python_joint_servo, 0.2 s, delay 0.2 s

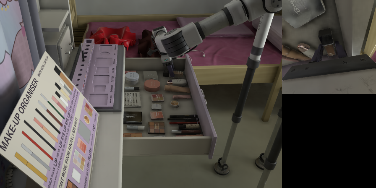R joints -2 64 110 94 98 78 103, 452 -337 23, -32 12 -94, -32 -95 -1, 40. Torso joints 664. Base. Camera 884 899 804, -17 -80 -58, -98 20 2
arm.servo_j([-0.036, 1.119, 1.923, 1.649, 1.715, 1.360, 1.790])
arm.gripper.move(0.040)
torso.move(0.664)
base.move(0.000, 0.000, 0.000)

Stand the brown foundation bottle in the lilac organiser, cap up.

arm.servo_j([-0.036, 1.118, 1.924, 1.648, 1.717, 1.357, 1.791])
arm.gripper.move(0.036)
